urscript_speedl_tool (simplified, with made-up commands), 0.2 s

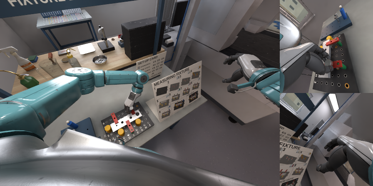R 378 276 321, 14 83 54, 20 -56 80, 65, tips 15 6 125, 24 87 125, 7 87 126. L -58 559 294, 0 100 0, 50 0 87, 22, tips 15 -28 125, 24 -64 125, 6 -66 125. Base. Head 14 53. Camera 660, 0 80 59, 100 0 0

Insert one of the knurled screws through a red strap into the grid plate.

right: speedl(in_tool([0.000, 0.000, 0.000, 0.00, 0.00, 0.00]), a=5)
right: rq_move(80)
right: set_thumb([0.000, 0.000, 0.000])
right: set_index([0.000, 0.000, 0.000])
right: set_middle([0.000, 0.000, 0.000])
left: speedl(in_tool([0.000, 0.001, 0.002, -0.02, 0.01, -0.62]), a=5)
left: rq_move(231)
left: set_thumb([0.004, 0.066, 0.020])
left: set_index([0.007, -0.032, 0.011])
left: set_middle([0.000, -0.032, 0.012])
set_base([0.000, 0.000, 0.00])
set_head([0.00, 0.00])
